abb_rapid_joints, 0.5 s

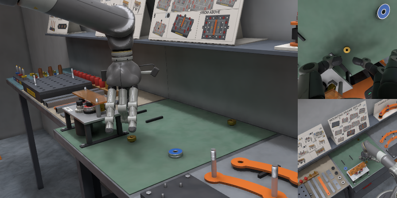R joints -17 19 -37 99 -14 81 103, 550 -125 70, -5 -3 -100, -84 -53 6, 27, tips 0 -26 158, 30 125 157, 0 24 160, -30 124 157. Torso joints 593. Base. Camera -132 -749 388, 76 60 -27, 60 -80 -9
MoveAbsJ [-16.8,19.2,-36.5,98.9,-13.6,80.8,102.6], vmax, fine, tool0;
g_MoveTo 26.9;
Set_thumb [0.0,-26.0,158.1];
Set_index [30.3,124.6,157.2];
Set_middle [0.0,24.2,159.8];
Set_ring [-30.3,124.1,157.3];
Set_torso [593.0];
Set_base [0.0,0.0,0.0];

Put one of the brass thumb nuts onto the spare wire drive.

MoveAbsJ [-15.8,20.8,-35.9,100.8,-11.2,76.1,101.4], vmax, fine, tool0;
g_MoveTo 32.5;
Set_thumb [0.0,-28.8,158.0];
Set_index [30.3,125.0,156.8];
Set_middle [0.0,26.9,159.7];
Set_ring [-30.3,124.4,157.1];
Set_base [-0.1,0.0,0.0];
